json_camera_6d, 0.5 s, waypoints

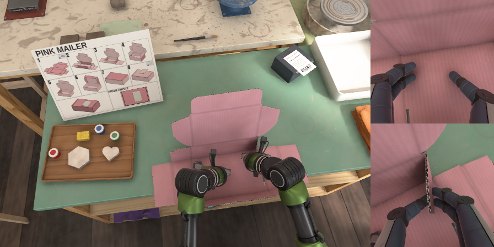R 257 122 968, 20 -2 98, 97 16 -19, 0, tips 0 -7 144, 12 6 146, -12 7 146. L 91 162 971, 1 -4 100, 100 9 0, 60, tips 0 40 145, 12 -38 147, -12 -38 146. Base. Camera 1828, -3 -44 -90
{"right": {"position": [0.257, 0.122, 0.968], "rotation": [0.150, -0.987, -0.052, 0.969, 0.157, -0.191], "gripper": 0.000, "thumb": [0.000, -0.007, 0.144], "index": [0.012, 0.006, 0.146], "middle": [-0.012, 0.007, 0.146]}, "left": {"position": [0.091, 0.162, 0.971], "rotation": [0.094, -0.995, -0.045, 0.996, 0.094, -0.002], "gripper": 0.060, "thumb": [0.000, 0.040, 0.145], "index": [0.012, -0.038, 0.147], "middle": [-0.012, -0.038, 0.146]}, "base": [0.000, 0.000, 0.000]}

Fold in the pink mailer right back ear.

{"right": {"position": [0.276, 0.102, 0.962], "rotation": [-0.139, -0.935, 0.327, 0.990, -0.120, 0.079], "gripper": 0.000, "thumb": [0.000, 0.020, 0.126], "index": [0.012, -0.017, 0.134], "middle": [-0.012, -0.018, 0.133]}, "left": {"position": [0.091, 0.171, 0.983], "rotation": [0.091, -0.996, -0.025, 0.996, 0.091, 0.002], "gripper": 0.061, "thumb": [0.000, 0.040, 0.146], "index": [0.012, -0.038, 0.147], "middle": [-0.012, -0.037, 0.148]}, "base": [0.000, 0.000, 0.000]}
